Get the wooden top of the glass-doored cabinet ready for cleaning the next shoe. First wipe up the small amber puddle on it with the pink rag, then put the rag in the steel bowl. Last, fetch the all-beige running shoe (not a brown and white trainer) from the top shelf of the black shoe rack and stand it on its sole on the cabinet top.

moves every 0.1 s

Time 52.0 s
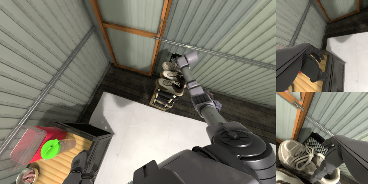C569 R601677386500600499540501592096t515490624i526604625m505604625r484604622l461601604e595629282 L419684200498597477540480410042t515482624i523425625m505425625r487425622l466425609e444610112 E474569

R500529500
R501525500
R501522500
R500518500
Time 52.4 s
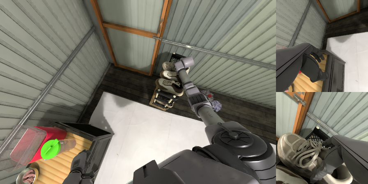C569 R601687386500600500540500592096t515489623i526604625m505604625r484604622l461601604e590631282 L419684200498597477540480410042t515482624i523425625m505425625r487425622l466425609e444610112 E474569

R500510500
hold
hold
hold
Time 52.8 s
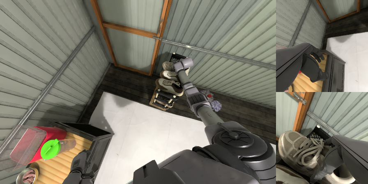C569 R601689386500600500540500592096t515489623i526604625m505604625r484604622l461601604e589631282 L419684200498597477540480410042t515482624i523425625m505425625r487425622l466425609e444610112 E474569

hold
hold
hold
hold
